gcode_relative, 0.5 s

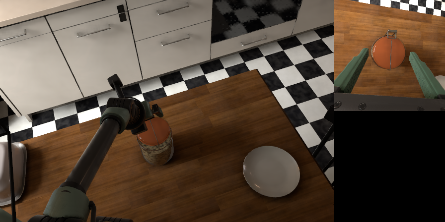R 334 123 1156, 43 16 -89, 67 -72 19, 80. Camera -27 -192 1888, 46 31 -83, 45 -89 -8

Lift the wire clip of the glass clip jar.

G91 G1 X9.8 Y1.7 Z-6.1 A1.5 B-3.4 C-0.7 S40.0
